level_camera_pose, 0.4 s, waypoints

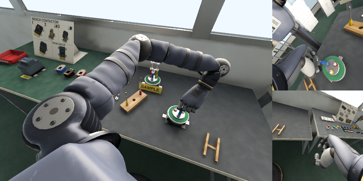R 495 365 -183, -17 97 19, 76 0 65, 11, tips 17 28 106, 18 66 108, 6 43 74, -10 40 66, -21 39 59. L 222 459 311, 0 100 -2, 80 1 61, 0, tips 18 -36 106, 19 -54 108, 7 -45 62, -10 -43 56, -22 -42 51. Base. Head 50 47. Camera 606, 0 73 68, 100 0 0
R624591204483597519576500565011t500500500i500500500m500500500r500500500l500500500 L555615328500600498580501561000t500500500i500500500m500500500r500500500l500500500 B500500500 E500500

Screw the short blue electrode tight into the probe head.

Rr500500499 L555615328500600500599500516000t502485490i504516488r500501500l501500500
